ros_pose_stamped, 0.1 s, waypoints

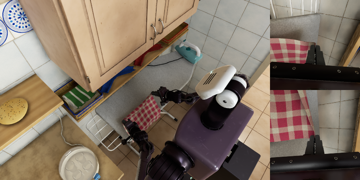R 483 -250 1016, 86 10 -50, 50 0 86, 2. L 479 55 1016, 85 -17 -50, 51 0 86, 2. Base. Camera 41 399 2140, 40 -42 -81, -74 -68 -2
right_pose: {position: {x: 0.4831, y: -0.2496, z: 1.0159}, orientation: {x: 0.593, y: 0.632, z: 0.383, w: 0.321}}
right_gripper: {position: 0.0018}
left_pose: {position: {x: 0.4794, y: 0.0553, z: 1.0163}, orientation: {x: 0.642, y: 0.581, z: 0.297, w: 0.403}}
left_gripper: {position: 0.0018}
base: {forward: 0.0000, left: 0.0000, turn_left: 0.000}

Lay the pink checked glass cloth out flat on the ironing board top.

right_pose: {position: {x: 0.5044, y: -0.2499, z: 1.0036}, orientation: {x: 0.595, y: 0.634, z: 0.380, w: 0.316}}
right_gripper: {position: 0.0000}
left_pose: {position: {x: 0.4997, y: 0.0556, z: 1.0033}, orientation: {x: 0.644, y: 0.583, z: 0.292, w: 0.400}}
left_gripper: {position: 0.0000}
base: {forward: 0.0000, left: -0.0002, turn_left: 0.000}
